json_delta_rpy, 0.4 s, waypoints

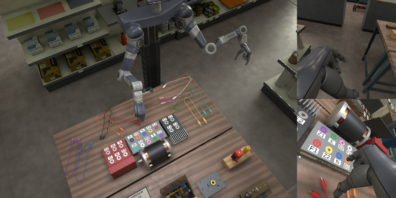R 513 -409 150, -3 -16 -99, 98 -19 0, 53, tips 15 0 125, 15 93 127, 6 43 74, -10 40 66, -21 39 59. L 500 501 205, 29 -62 -73, -91 -42 0, 50, tips 16 -3 124, 15 -92 126, 6 -43 74, -10 -40 66, -22 -39 59. Base. Camera 1266 -661 1587, -50 21 -84, 47 88 -5

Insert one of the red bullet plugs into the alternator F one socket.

{"right": {"position": {"x": -41.5, "y": -41.2, "z": -32.8}, "rotation": {"roll": 8.2, "pitch": -1.5, "yaw": -22.0}, "grip": 0.45, "thumb": {"thumb_x": 0.4, "thumb_y": 7.1, "thumb_z": -4.0}, "index": {"index_x": 0.0, "index_y": -10.1, "index_z": -13.4}, "middle": {"middle_x": 0.0, "middle_y": 0.0, "middle_z": 0.1}, "little": {"little_x": 0.2, "little_y": 0.0, "little_z": 0.1}}, "left": {"position": {"x": 0.1, "y": 0.1, "z": -0.1}, "grip": 0.28, "thumb": {"thumb_x": 0.8, "thumb_y": -17.2, "thumb_z": -17.5}, "index": {"index_x": 0.5, "index_y": 16.0, "index_z": -18.2}, "middle": {"middle_x": 0.0, "middle_y": 0.3, "middle_z": 0.3}, "ring": {"ring_x": -0.5, "ring_y": 0.0, "ring_z": -0.1}, "little": {"little_x": 0.3, "little_y": -0.5, "little_z": 0.0}}}
